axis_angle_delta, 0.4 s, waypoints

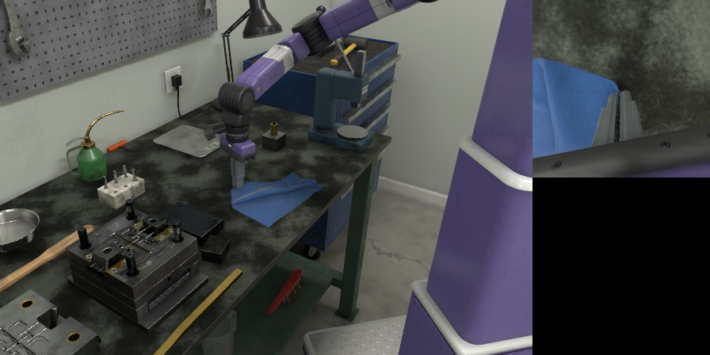R 370 488 15, 0 0 -100, 91 42 0, 2. Camera -808 672 734, 84 -19 -51, -22 -98 1

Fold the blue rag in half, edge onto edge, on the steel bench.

position: -0.8 -0.2 2.6; rotation: -0.71 -0.49 -0.51 0.1; gripper: 0.0
